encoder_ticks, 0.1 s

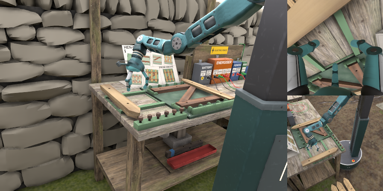R joints -35 48 44 36 -102 77, 483 349 66, 6 -2 -100, 79 -61 6, 95, tips 0 -56 153, 48 28 152, -49 28 152. Torso joints 701. Base. Camera -528 431 388, 93 -13 -35, -11 -99 6
1652,2600,2551,2458,892,2918,95,0,-56,153,48,28,152,-49,28,152,701,0,0,2048

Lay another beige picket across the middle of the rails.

1596,2551,2634,2492,1001,3138,95,0,-55,153,48,27,152,-49,28,153,701,0,0,2048
